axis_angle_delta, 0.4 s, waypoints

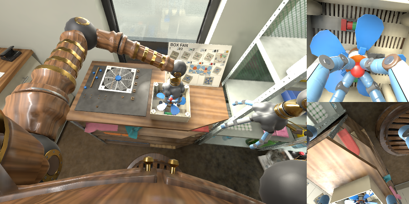R 366 -420 212, 9 15 -99, -25 96 12, 195, tips 0 -110 179, 109 0 179, 0 109 179, -109 0 179. L 554 -69 84, 1 0 -100, 78 -63 0, 21, tips 0 19 177, 20 -1 178, 0 -21 177, -20 -1 177. Base. Head 6 60. Camera 102 4 820, 49 5 -87, 10 -100 0

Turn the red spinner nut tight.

right position: 0.0 0.0 0.0; rotation: 0.21 0.17 -0.96 0.5; thumb: 0.0 0.0 0.0; index: 0.0 0.0 0.0; middle: 0.0 0.0 0.0; ring: 0.0 0.0 0.0
left position: 0.0 0.0 0.2; rotation: 0.01 0.02 1.00 10.6; gripper: 2.5; thumb: 0.0 0.3 0.0; index: 0.2 0.0 0.0; middle: 0.0 -0.2 0.0; ring: -0.3 0.0 0.0
base: 0.0 0.0 0.0
head: -0.1 0.0
